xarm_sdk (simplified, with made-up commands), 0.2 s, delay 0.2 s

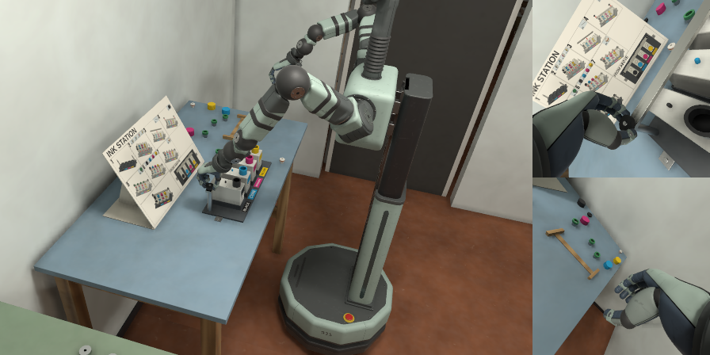R 449 -357 1012, 0 -1 -100, 100 0 0, 30, tips 12 18 104, 18 60 105, 3 61 105, -11 61 102. L 490 359 935, -1 0 -100, -98 19 1, 20, tips 12 -22 104, 20 -55 105, 5 -56 105, -8 -36 47. Base. Camera 38 1474 1864, 18 -78 -59, -96 -28 7
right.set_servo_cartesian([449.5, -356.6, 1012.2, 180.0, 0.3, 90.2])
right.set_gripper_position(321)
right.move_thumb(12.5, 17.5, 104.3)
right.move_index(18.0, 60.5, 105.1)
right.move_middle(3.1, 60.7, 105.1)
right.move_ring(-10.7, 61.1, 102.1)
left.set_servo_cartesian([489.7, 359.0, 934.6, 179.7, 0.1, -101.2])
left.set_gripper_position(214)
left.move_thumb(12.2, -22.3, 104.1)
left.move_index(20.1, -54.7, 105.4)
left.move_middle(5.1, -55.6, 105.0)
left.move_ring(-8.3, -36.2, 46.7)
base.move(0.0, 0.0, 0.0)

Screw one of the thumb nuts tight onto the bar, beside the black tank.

right.set_servo_cartesian([449.8, -356.5, 1012.1, 180.0, 0.4, 90.2])
right.move_thumb(12.6, 17.0, 104.2)
right.move_index(18.0, 59.8, 105.1)
right.move_middle(3.1, 60.1, 105.0)
left.set_servo_cartesian([491.2, 361.0, 933.7, 180.1, 0.3, -154.2])
left.set_gripper_position(53)
left.move_thumb(12.6, -35.1, 100.8)
left.move_index(18.8, -47.9, 103.3)
left.move_middle(5.0, -49.8, 103.0)
left.move_ring(-8.2, -36.4, 46.5)
